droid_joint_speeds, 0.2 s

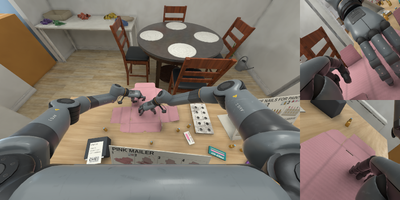R joints 68 31 -116 68 -16 24 78, 495 17 17, 0 3 -100, -3 100 3, 96, tips 18 -9 122, 29 106 123, 6 107 124, -18 107 121. L joints 53 35 -93 45 -11 43 65, 602 85 33, 6 -26 -96, -20 94 -27, 24, tips 17 -18 107, 26 -74 109, 6 -44 75, -13 -40 67. Torso joints 794. Base. Head 0 54. Camera 120 -1 719, 58 0 -81, 0 -100 0

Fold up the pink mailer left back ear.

[0.00, 0.00, 0.00, 0.00, 0.00, 0.00, 0.00, 0.00, 0.000, 0.000, 0.000, 0.000, 0.000, 0.000, 0.000, 0.005, -0.004, 0.000, 0.000, 0.000, -0.07, -0.30, -0.02, -0.41, 0.08, 0.09, -0.12, 0.75, 0.000, 0.000, 0.000, 0.000, 0.000, 0.000, 0.000, 0.000, 0.000, 0.000, 0.000, 0.000, 0.000, 0.000, 0.000, 0.00, 0.00, 0.00]
